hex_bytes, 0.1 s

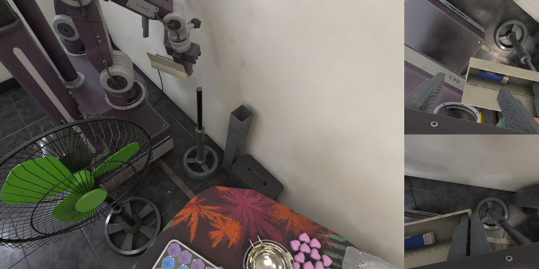R -53 644 717, 11 97 21, 88 0 -47, 2. L -177 565 815, -15 94 -30, 88 -1 -47, 84. Camera 869, 0 84 55, 100 0 0

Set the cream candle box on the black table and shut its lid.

800800800800800800FF28107867A88037F37F6010
